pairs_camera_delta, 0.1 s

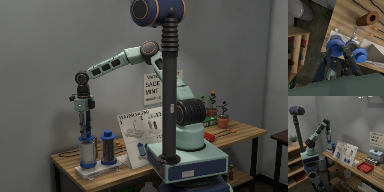R -292 183 1641, 2 97 23, 31 -23 92, 40. Base. Camera 777, -1 -97 -23

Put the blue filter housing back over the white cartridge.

position x=+0 y=+4 z=+1 grip=-14
